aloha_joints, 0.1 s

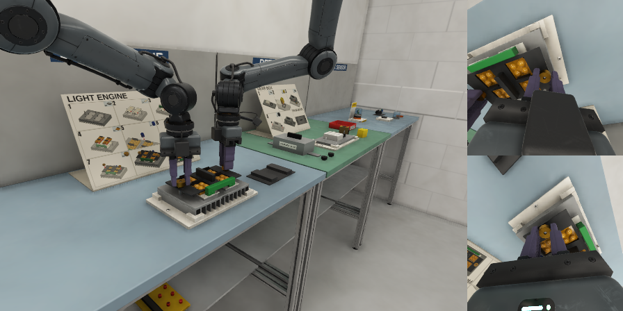R joints 9 27 -61 101 -66 -67 61, 211 -91 87, 0 0 -100, -91 41 0, 23. L joints 31 28 -89 100 -64 -55 -62, 210 84 86, 0 0 -100, 51 86 0, 23. Torso joints 744. Base. Camera -316 488 381, 62 -72 -32, -74 -67 5
[0.536, 0.487, -1.549, 1.748, -1.123, -0.953, -1.089, 0.25, 0.154, 0.478, -1.062, 1.755, -1.153, -1.174, 1.061, 0.25, 0.744, 0.000, 0.000, 0.000]

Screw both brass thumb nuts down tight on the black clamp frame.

[0.646, 0.462, -1.685, 1.750, -1.097, -0.891, -1.482, 0.00, 0.009, 0.429, -0.876, 1.762, -1.111, -1.264, 1.358, 0.00, 0.744, 0.000, 0.000, 0.000]
